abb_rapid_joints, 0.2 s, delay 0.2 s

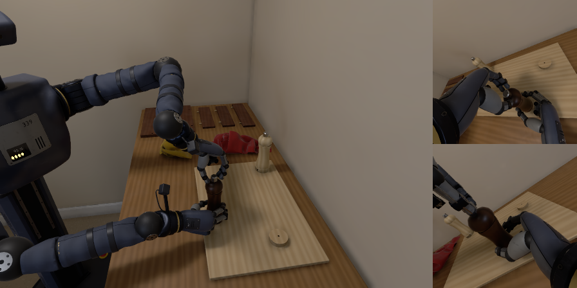R joints 50 -2 -63 60 -121 18 -120, 612 239 934, -10 93 -36, 99 11 1, 39, tips 16 18 124, 24 71 126, 7 73 125, -10 43 56, -22 42 51. L joints 108 36 -109 95 67 -95 118, 608 243 1047, 8 0 -100, -50 -87 -4, 27, tips 15 -26 124, 24 -68 125, 6 -67 125, -10 -40 66, -21 -39 60. Torso joints 704. Base. Camera 929 -285 1537, -43 74 -52, 86 50 -1
T_ROB_R: MoveAbsJ [50.3,-2.1,-62.8,60.4,-121.5,17.6,-120.1], vmax, fine, tool0;
T_ROB_R: g_MoveTo 39.3;
T_ROB_R: Set_thumb [16.2,17.6,124.4];
T_ROB_R: Set_index [24.4,71.0,125.5];
T_ROB_R: Set_middle [7.2,72.9,125.5];
T_ROB_R: Set_ring [-9.7,43.1,55.8];
T_ROB_R: Set_little [-22.0,42.1,51.0];
T_ROB_L: MoveAbsJ [107.6,35.6,-109.3,94.5,67.0,-95.0,118.4], vmax, fine, tool0;
T_ROB_L: g_MoveTo 27.0;
T_ROB_L: Set_thumb [15.1,-25.5,124.5];
T_ROB_L: Set_index [24.0,-67.8,125.0];
T_ROB_L: Set_middle [6.3,-67.3,124.8];
T_ROB_L: Set_ring [-9.9,-40.4,66.0];
T_ROB_L: Set_little [-21.2,-38.8,59.5];
Set_torso [703.6];
Set_base [0.0,0.0,0.0];

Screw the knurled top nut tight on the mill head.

T_ROB_R: MoveAbsJ [50.3,-2.4,-63.4,59.2,-121.0,17.6,-120.8], vmax, fine, tool0;
T_ROB_R: g_MoveTo 24.4;
T_ROB_R: Set_thumb [13.8,57.5,110.4];
T_ROB_R: Set_index [21.4,50.1,119.4];
T_ROB_R: Set_middle [5.6,52.6,118.3];
T_ROB_R: Set_ring [-9.8,43.3,55.6];
T_ROB_R: Set_little [-21.4,41.3,50.9];
T_ROB_L: MoveAbsJ [108.0,22.6,-115.3,72.4,86.2,-106.6,137.5], vmax, fine, tool0;
T_ROB_L: g_MoveTo 26.8;
T_ROB_L: Set_thumb [15.2,-25.5,124.5];
T_ROB_L: Set_middle [6.3,-68.1,124.7];
T_ROB_L: Set_ring [-9.9,-40.5,66.2];
T_ROB_L: Set_little [-21.0,-38.8,59.5];
Set_torso [702.6];
Set_base [0.2,0.0,0.0];
